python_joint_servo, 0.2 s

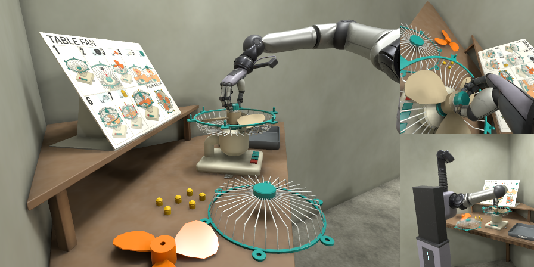R joints 141 70 38 104 -57 -51 -32, 485 -233 963, 0 0 -100, 64 77 0, 25, tips 12 19 104, 20 56 105, 5 57 105, -8 37 46. Torso joints 716. Base. Camera 349 541 1096, 30 -92 -27, -95 -30 -4
arm.servo_j([2.465, 1.217, 0.669, 1.812, -0.989, -0.897, -0.556])
arm.gripper.move(0.025)
arm.move_thumb(0.012, 0.019, 0.104)
arm.move_index(0.020, 0.056, 0.105)
arm.move_middle(0.005, 0.057, 0.105)
arm.move_ring(-0.008, 0.037, 0.046)
torso.move(0.716)
base.move(0.000, 0.000, 0.000)

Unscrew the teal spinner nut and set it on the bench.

arm.servo_j([2.447, 1.188, 0.676, 1.802, -0.975, -0.879, -0.553])
arm.gripper.move(0.029)
arm.move_thumb(0.012, 0.017, 0.104)
arm.move_index(0.020, 0.059, 0.105)
arm.move_middle(0.005, 0.060, 0.105)
